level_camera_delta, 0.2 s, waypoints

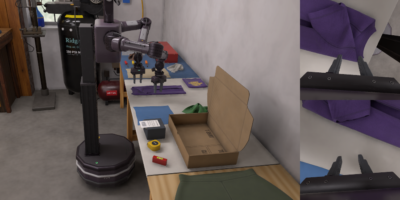R 94 831 1889, -2 100 -2, 82 3 57, 44. L -70 833 2065, -1 100 -1, -93 -1 -37, 43. Base. Camera 902, 2 43 90, 100 -4 0

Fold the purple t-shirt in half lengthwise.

R456500518500515500496 L491502515501514499493 B500500500
